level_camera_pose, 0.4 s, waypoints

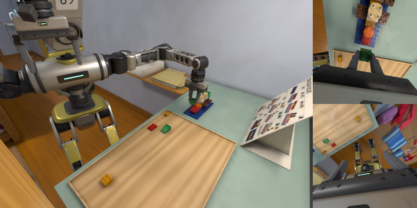R -288 154 436, 0 100 0, -83 0 -56, 110. L 211 449 716, -1 100 0, 75 0 -66, 30. Base. Camera 563, 1 56 83, 100 -1 0
R428539359500600500417500444110 L553612429499600500575500434030 B500500500

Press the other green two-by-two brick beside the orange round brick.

L556615434500600500575500434000
